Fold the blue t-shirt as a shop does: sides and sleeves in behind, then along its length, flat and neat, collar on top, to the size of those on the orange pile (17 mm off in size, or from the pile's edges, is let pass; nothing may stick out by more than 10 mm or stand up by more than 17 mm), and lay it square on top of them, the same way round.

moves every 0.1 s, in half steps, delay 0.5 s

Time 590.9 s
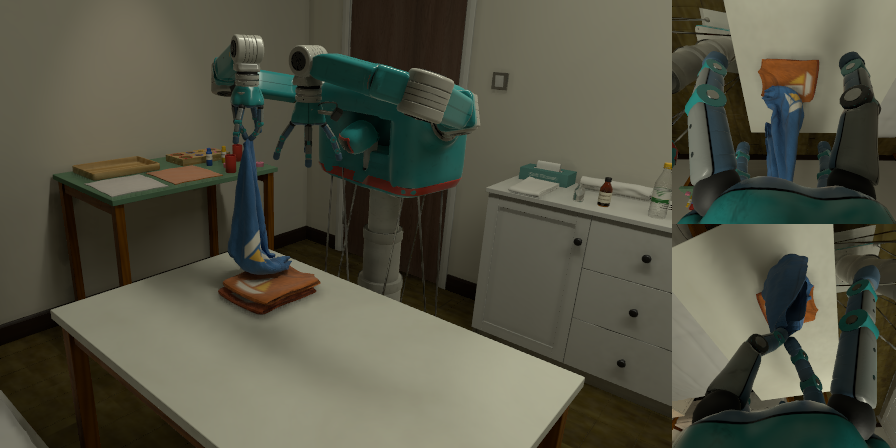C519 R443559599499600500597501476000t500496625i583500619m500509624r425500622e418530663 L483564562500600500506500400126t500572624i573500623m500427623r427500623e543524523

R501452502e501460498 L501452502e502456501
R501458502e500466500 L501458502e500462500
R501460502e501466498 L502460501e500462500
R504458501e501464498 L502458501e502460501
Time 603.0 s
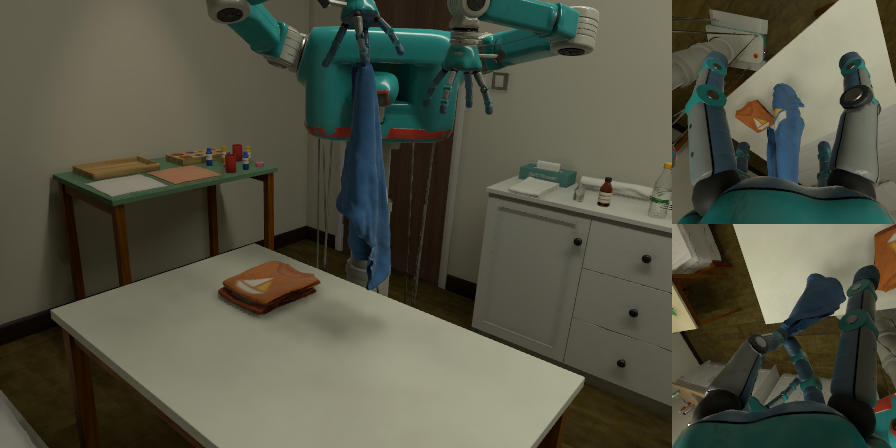C519 R513507541511591459528536589000t500497624i583500619m500509624r425500622e437479569 L565532550500600500582500443126t500572624i573500623m500427623r427500623e633491574

hold
hold
hold
hold
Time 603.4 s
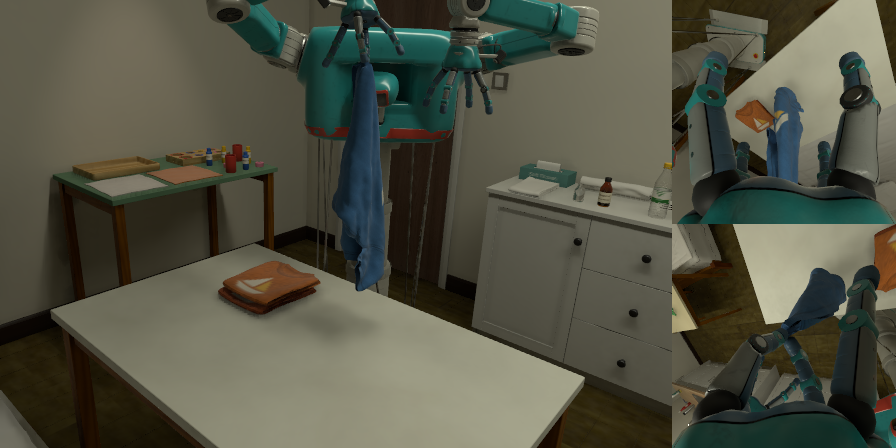C519 R513507541511591459528536589000t500497624i583500619m500509624r425500622e437479569 L565532550500600500582500443126t500572624i573500623m500427623r427500623e633491574

hold
hold
hold
hold
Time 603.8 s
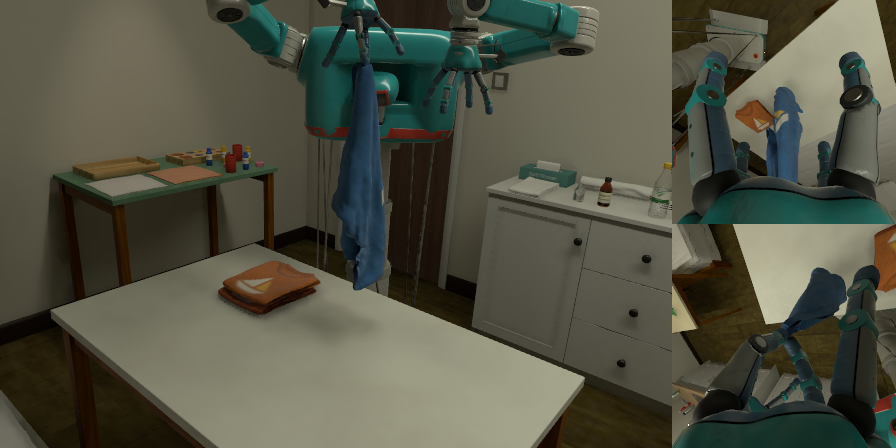C519 R513507541511591459528536589000t500497624i583500619m500509624r425500622e437479569 L565532550500600500582500443126t500572624i573500623m500427623r427500623e633491574

hold
hold
hold
hold
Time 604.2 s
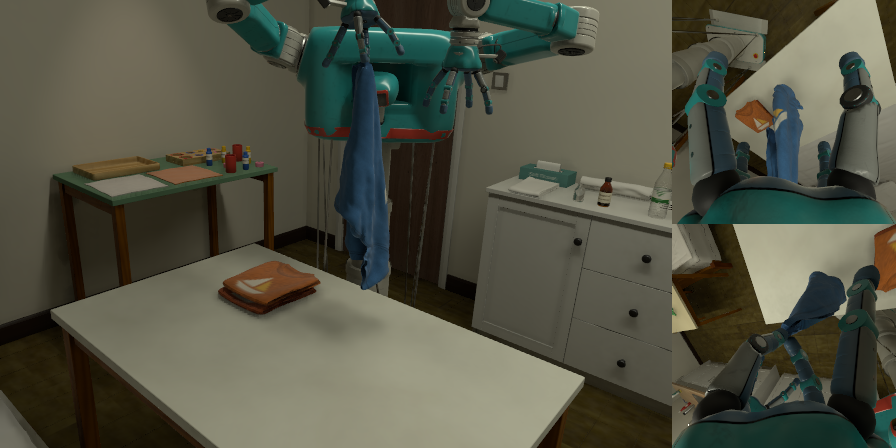C519 R513507541511591459528536589000t500497624i583500619m500509624r425500622e437479569 L565532550500600500582500443126t500572624i573500623m500427623r427500623e633491574

hold
hold
hold
hold
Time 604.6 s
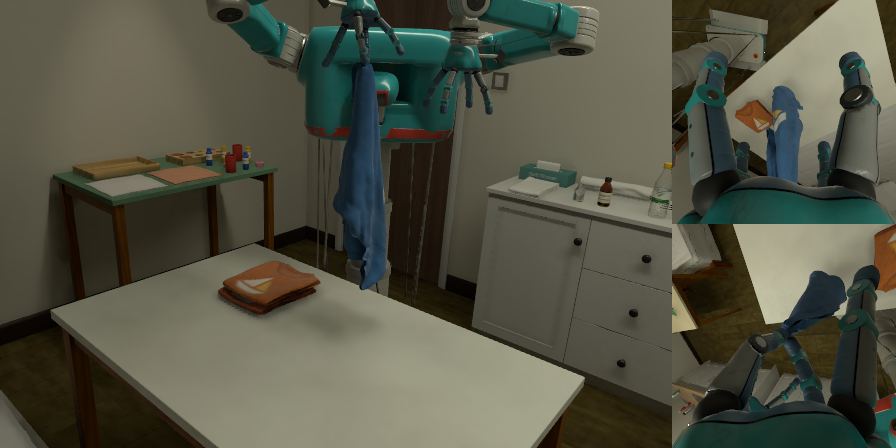C519 R513507541511591459528536589000t500497624i583500619m500509624r425500622e437479569 L565532550500600500582500443126t500572624i573500623m500427623r427500623e633491574

hold
hold
hold
hold
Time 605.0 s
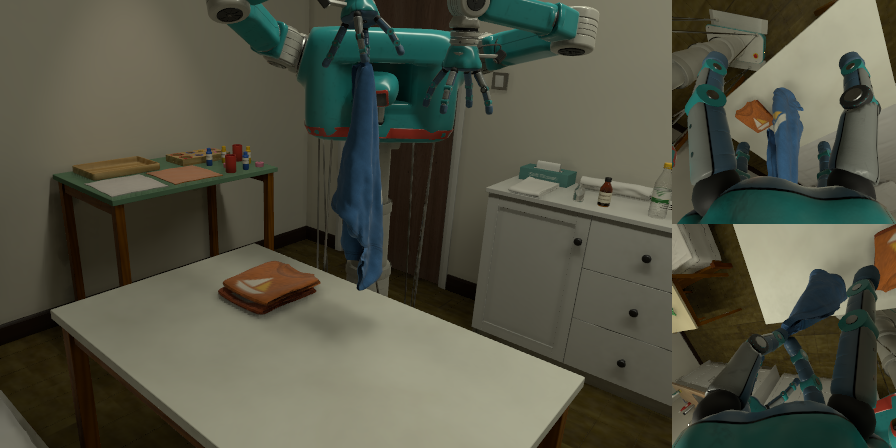C519 R513507541511591459528536589000t500497624i583500619m500509624r425500622e437479569 L565532550500600500582500443126t500572624i573500623m500427623r427500623e633491574

hold
hold
hold
hold
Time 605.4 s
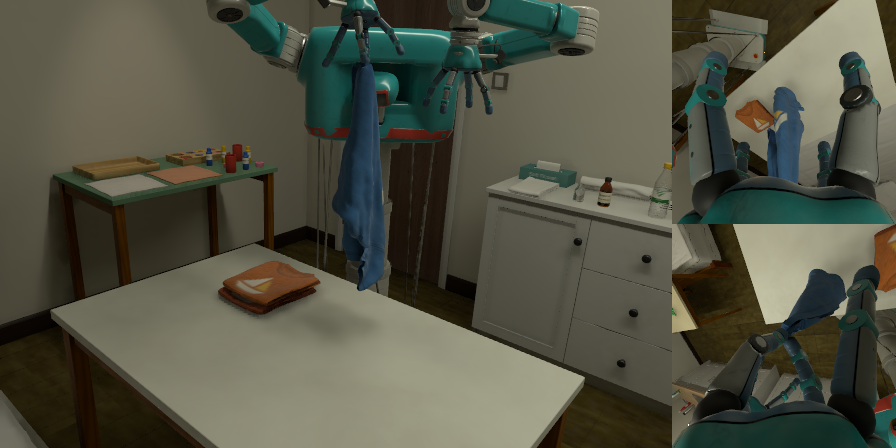C519 R513507541511591459528536589000t500497624i583500619m500509624r425500622e437479569 L565532550500600500582500443126t500572624i573500623m500427623r427500623e633491574

hold
hold
hold
hold
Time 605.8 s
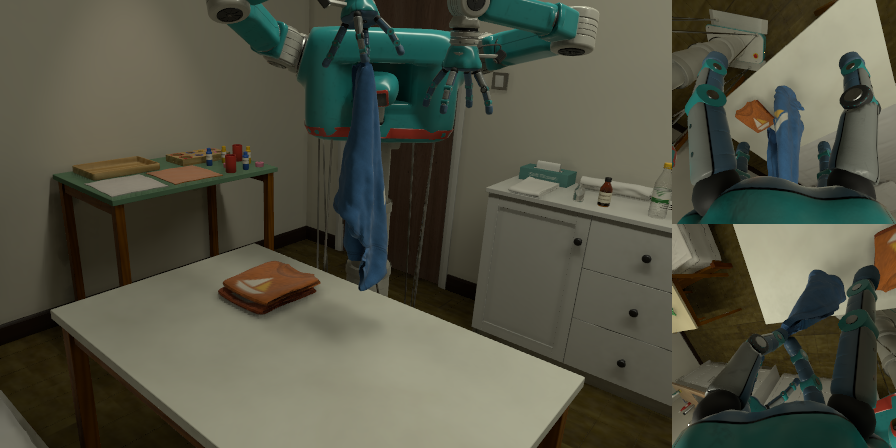C519 R513507541511591459528536589000t500497624i583500619m500509624r425500622e437479569 L565532550500600500582500443126t500572624i573500623m500427623r427500623e633491574

hold
hold
hold
hold
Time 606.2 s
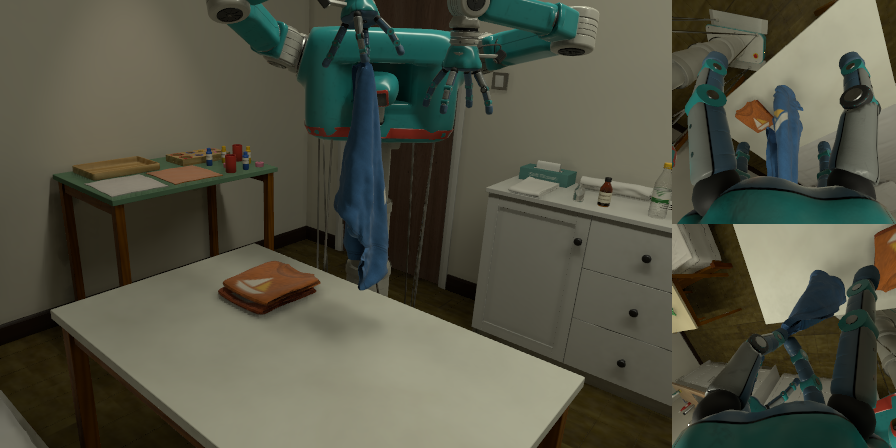C519 R513507541511591459528536589000t500497624i583500619m500509624r425500622e437479569 L565532550500600500582500443126t500572624i573500623m500427623r427500623e633491574

hold
Lr499500500
Li505500498r495500498
Li512500494r488500494
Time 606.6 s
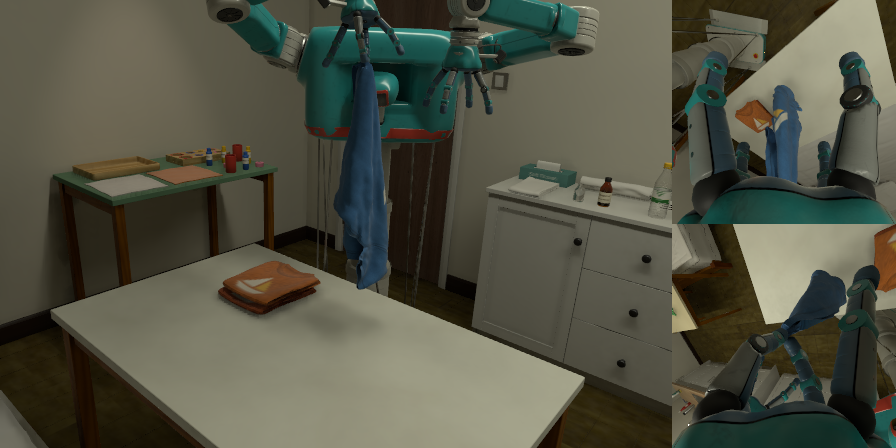C519 R513507541511591459528536589000t500497624i583500619m500509624r425500622e437479569 L565532550500600500582500443126t500572624i573500623m500427623r427500623e633491574

Li515500491r485500491
Li518500488r481500487
Li514500490
hold
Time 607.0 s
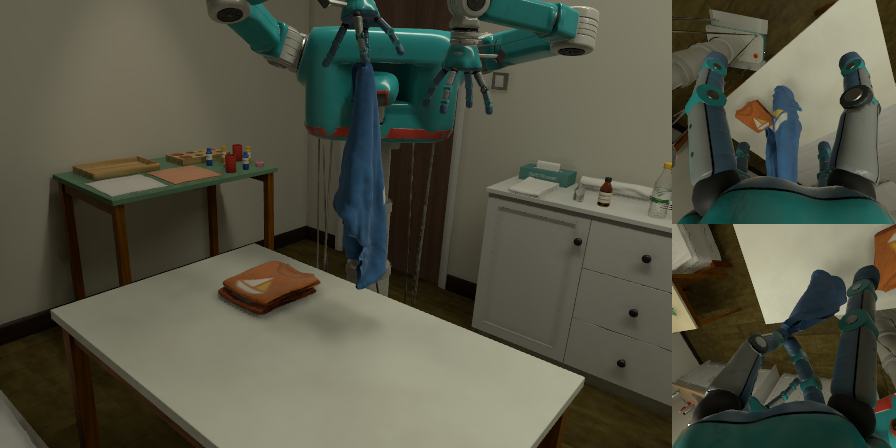C519 R513507541511591459528536589000t500497624i583500619m500509624r425500622e437479569 L565532550500600500582500443126t500572624i573500623m500427623r427500623e633491574

Li504500496
hold
Li501500499
hold
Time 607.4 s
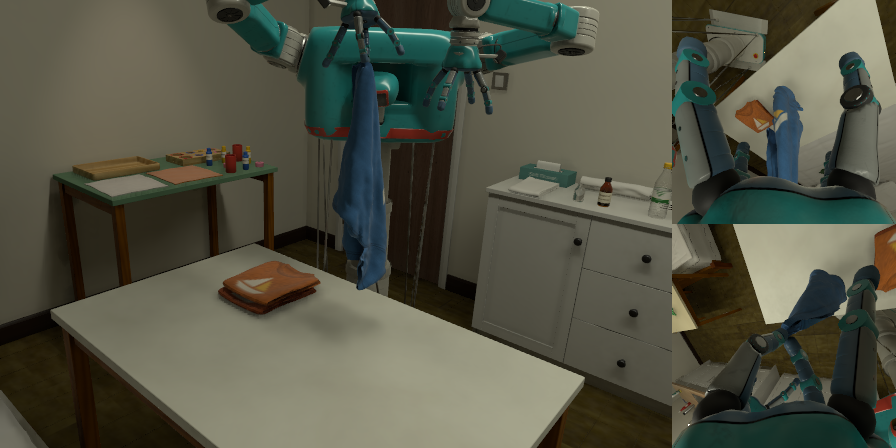C519 R513507541511591459528536589000t500497624i583500619m500509624r425500622e437479569 L565532550500600500582500443126t500572624i587500616m500427623r413500616e633491574

hold
hold
hold
R501496502500504500500 L499502504497502503500t500492500m500510501
